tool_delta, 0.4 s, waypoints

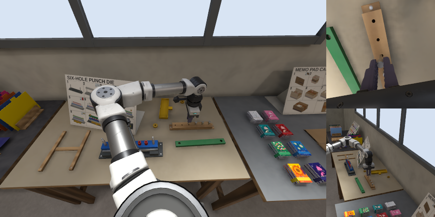R 148 533 450, 0 100 0, -4 0 100, 12. Base. Camera 612, 0 71 71, 100 0 0

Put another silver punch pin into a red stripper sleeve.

R643441457500500500488 B500500500
